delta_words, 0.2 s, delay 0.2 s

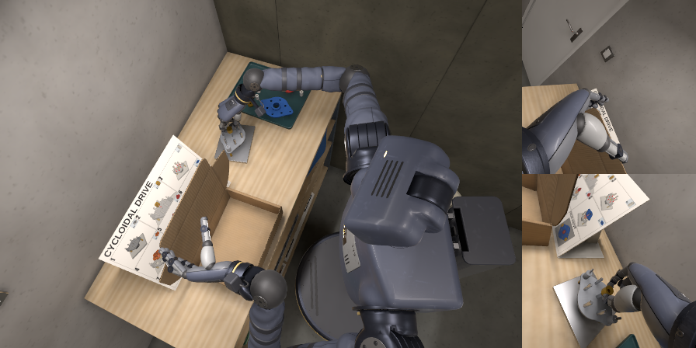R -223 1084 659, -6 100 -2, -94 -6 -35, 1, tips 15 44 124, 15 75 125, 6 45 63, -10 42 56, -22 42 51. L -254 749 180, -51 5 86, 82 -27 51, 96, tips 15 12 123, 21 -106 124, 4 -106 125, -13 -107 122, -28 -104 102. Base. Camera 1198, -10 91 40, 99 11 0

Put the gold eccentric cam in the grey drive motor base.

R down 6 tipaway 0 close 1t501512495i502486497m500500500r499500501l500500500 B500500500
